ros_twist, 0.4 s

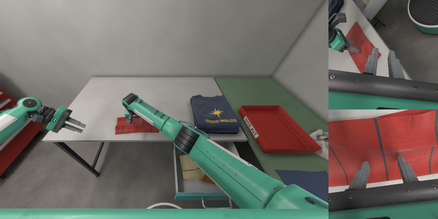R 662 188 829, 15 1 -99, -9 100 -1, 56. L 498 422 971, -5 -76 -64, -54 56 -63, 20. Base. Head 0 45. Camera 137 4 1469, 70 0 -71, 0 -100 0

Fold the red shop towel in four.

right_twist: {linear: {x: 0.001, y: -0.001, z: -0.005}, angular: {x: 0.00, y: 0.00, z: 0.00}}
right_gripper: {position: 0.056}
left_twist: {linear: {x: -0.001, y: -0.001, z: 0.001}, angular: {x: 0.00, y: 0.00, z: 0.00}}
left_gripper: {position: 0.020}
cmd_vel: {linear: {x: 0.000, y: 0.000}, angular: {z: 0.000}}
head: {pan: 0.00, tilt: 0.00}
